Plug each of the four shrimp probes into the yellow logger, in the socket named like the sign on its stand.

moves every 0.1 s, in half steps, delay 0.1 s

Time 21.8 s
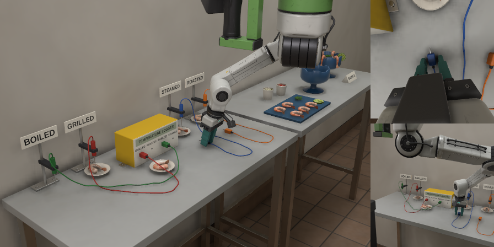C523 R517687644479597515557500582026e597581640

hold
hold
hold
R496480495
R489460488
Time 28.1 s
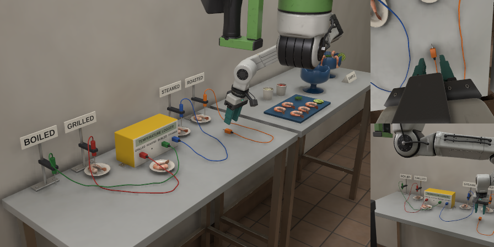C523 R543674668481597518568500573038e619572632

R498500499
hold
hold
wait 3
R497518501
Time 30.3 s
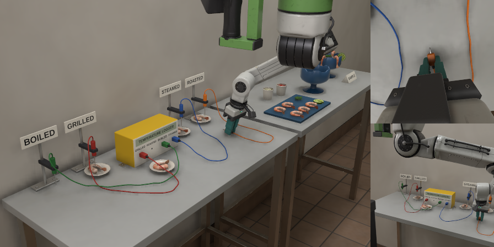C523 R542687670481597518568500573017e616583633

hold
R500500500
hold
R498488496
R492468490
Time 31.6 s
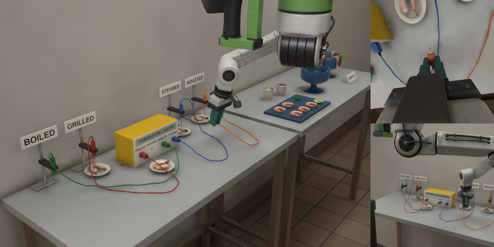C523 R523669649481596518567500574017e608570638

R423500418
R423500418498498499500e418526514
R423500418
R423498418500498500500
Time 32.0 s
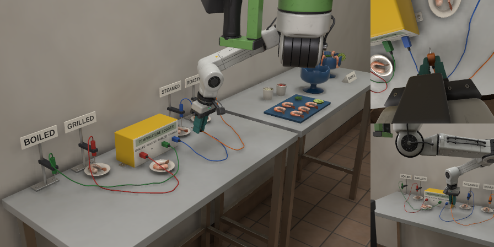C523 R507669631481597517566500575017e591573641

R426498418
R424498419e404526495
R423502421500498500500e403528489
R424506424e405530483
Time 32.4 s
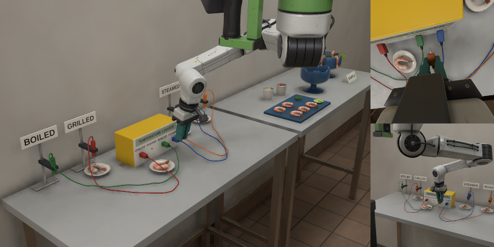C523 R490669614481597517566500575017e571578642

R431514441
R443528466499498502500
R457536488
R472536502
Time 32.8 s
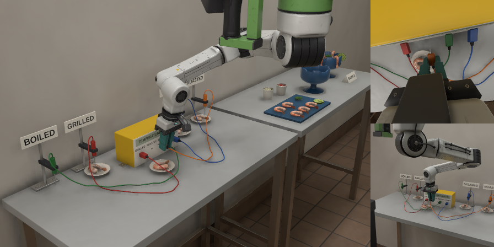C523 R477673604481597516565500576017e553584638

R484526506502500501500
hold
R500502500
hold
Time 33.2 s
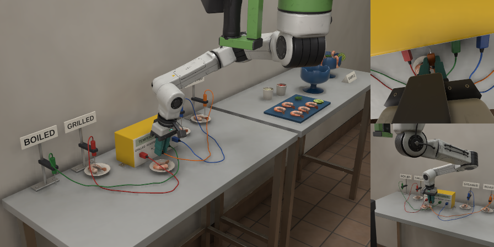C523 R474678605480596517565500576017e549588636

hold
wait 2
R497498505
R492498509
R489498509
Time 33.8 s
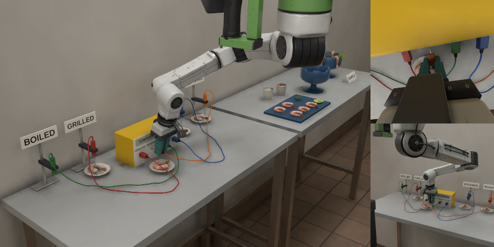C523 R473678605480596517565500576017e549588636

R489498509
R489498509
R488498511
R488498511
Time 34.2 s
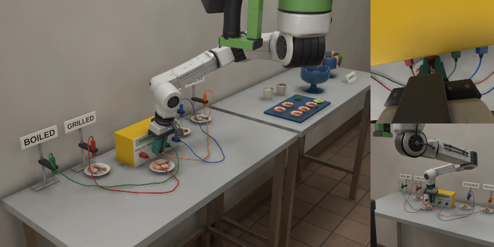C523 R471678607480597517565500576017e548588636

R488498511
R487498513
R485498514
hold
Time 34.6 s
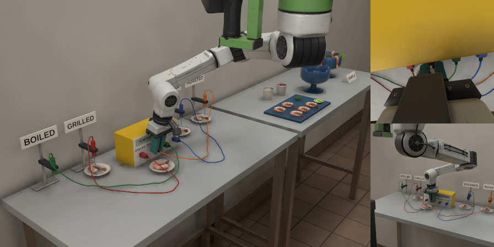C523 R470678608481597516564500576017e547588635

hold
R498500503
R504498498
R505498496
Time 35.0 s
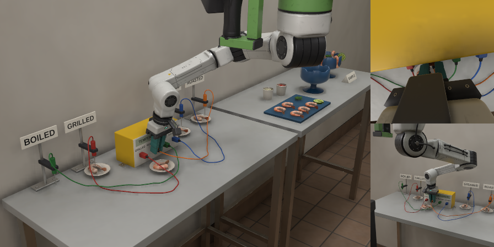C523 R470678608480597517564500576017e547588635

hold
hold
R504498498498500499521
hold
hold
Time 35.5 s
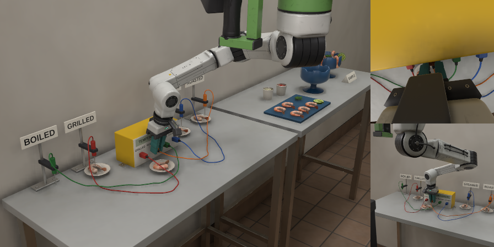C523 R470678608480597517564500577017e548587636

R504498498
hold
hold
R504490498
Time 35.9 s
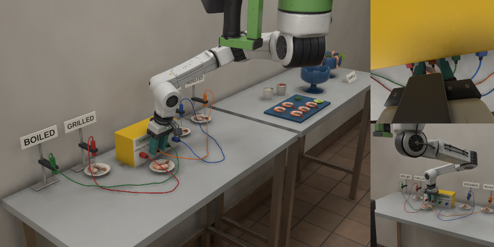C523 R470677608480597516564500576038e548587636

R510470492
R516446487e510470510
R522422481e517462511
R526408476
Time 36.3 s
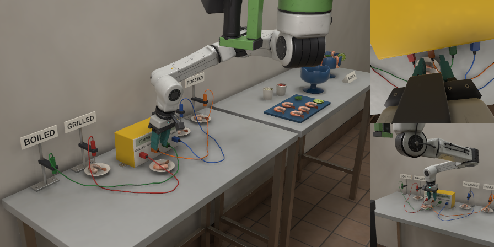C523 R473670606480597517565500576038e549584637

R530402474
R530404474
R527408478
R522424481
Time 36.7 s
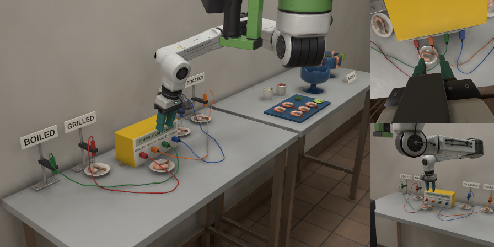C523 R479649601480597517564500576038e553572639

R515446486
R508468491
R504486498
hold
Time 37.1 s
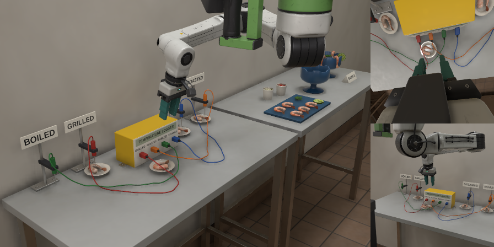C523 R482639598480597517564500576038e555564640

hold
hold
hold
hold
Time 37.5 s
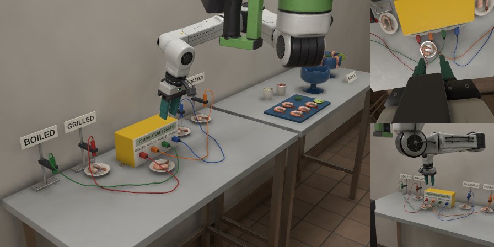C523 R482639598480597516564500576038e555563640

hold
hold
hold
hold
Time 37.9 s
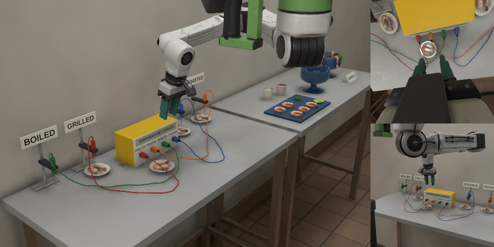C523 R482639598480597516564500576038e555563640

done
